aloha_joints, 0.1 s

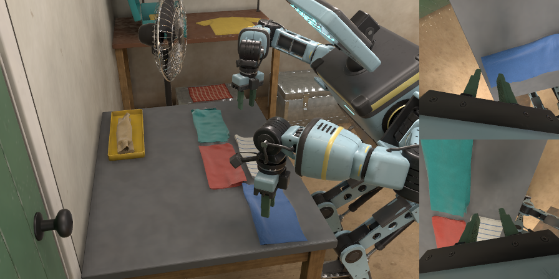R joints 142 57 -92 124 -79 93 -46, 442 -241 867, 5 1 -100, -92 -39 -5, 41. L joints 153 56 -109 101 104 -90 9, 528 330 871, 0 1 -100, -55 -84 -1, 34. Torso joints 252. Base. Camera 789 1066 1554, -13 -84 -53, -99 17 -2
[2.664, 0.982, -1.910, 1.765, 1.815, -1.577, 0.164, 0.31, 2.480, 0.995, -1.602, 2.171, -1.375, 1.622, -0.797, 0.38, 0.252, 0.000, 0.000, 0.000]

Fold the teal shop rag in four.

[2.659, 0.973, -1.913, 1.796, 1.815, -1.563, 0.263, 0.31, 2.474, 0.997, -1.627, 2.118, -1.391, 1.604, -0.993, 0.38, 0.254, 0.000, 0.000, 0.000]
